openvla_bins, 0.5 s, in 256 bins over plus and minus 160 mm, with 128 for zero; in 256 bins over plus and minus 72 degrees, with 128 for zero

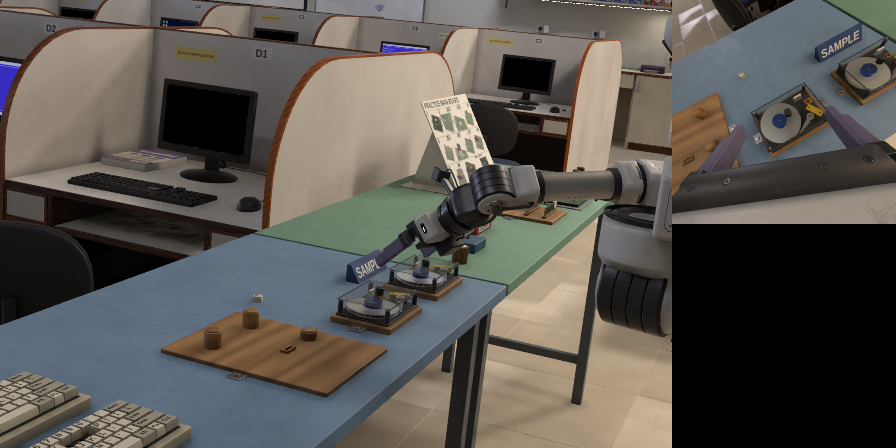R 122 53 1741, -58 49 65, 70 -11 70, 110. Camera 578, 8 -97 -23

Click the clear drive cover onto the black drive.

143 119 110 124 136 128 255
